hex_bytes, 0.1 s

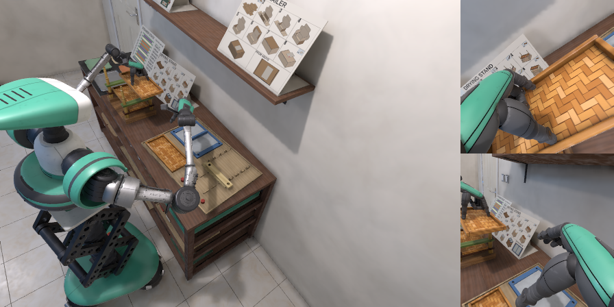R -169 799 1016, -43 77 48, 24 -41 88, 96, tips 15 -12 123, 21 106 124, 4 106 125, -13 107 122, -28 104 102. L -425 856 1331, 5 100 -5, -77 1 -64, 56, tips 16 0 126, 15 -100 125, 7 -43 74, -10 -40 66, -22 -39 60. Base. Camera 1191, 9 72 69, 99 -12 0

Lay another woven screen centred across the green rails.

8008008008008008000008008008008008008008008008008008008008008008007F88017FF800800800001800800800800800800800800800800800800800800800800800800
